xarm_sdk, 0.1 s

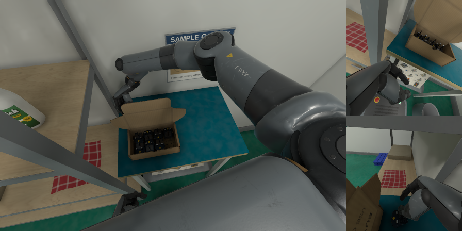R 568 42 906, -51 7 -86, 44 88 -20, 4, tips 16 32 123, 25 61 125, 6 44 75, -13 40 67. L 189 68 819, -6 -83 -55, -85 -24 47, 4, tips 17 -32 123, 25 -61 125, 6 -44 75, -13 -40 67. Base. Head -21 57. Camera 115 -23 1490, 51 -19 -84, -35 -94 0
right.set_servo_cartesian([567.8, 42.4, 905.6, -167.2, -28.3, 147.0])
right.set_gripper_position(33)
right.move_thumb(16.3, 32.0, 123.2)
right.move_index(24.8, 60.9, 124.9)
right.move_middle(5.6, 43.6, 74.7)
right.move_ring(-13.1, 40.2, 66.6)
left.set_servo_cartesian([188.7, 68.5, 818.7, 139.6, -43.9, -43.5])
left.set_gripper_position(35)
left.move_thumb(16.5, -32.1, 123.5)
left.move_index(24.8, -61.1, 124.8)
left.move_middle(5.6, -44.0, 75.1)
left.move_ring(-13.1, -40.2, 67.0)
base.move(0.0, 0.0, 0.0)
head.move(-20.7, 57.2)

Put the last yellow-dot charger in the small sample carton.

right.set_servo_cartesian([573.5, 21.2, 872.5, -167.2, -28.3, 142.4])
right.set_gripper_position(34)
right.move_thumb(16.3, 31.8, 123.2)
right.move_index(24.2, 61.0, 124.9)
right.move_middle(5.6, 43.6, 74.0)
right.move_ring(-13.2, 40.3, 66.1)
left.set_servo_cartesian([188.8, 67.7, 818.8, 139.7, -43.9, -43.5])
left.set_gripper_position(39)
left.move_thumb(17.0, -31.4, 124.2)
left.move_index(24.6, -61.3, 124.8)
left.move_middle(5.6, -44.5, 74.9)
left.move_ring(-13.1, -40.2, 67.4)
head.move(-20.6, 57.2)
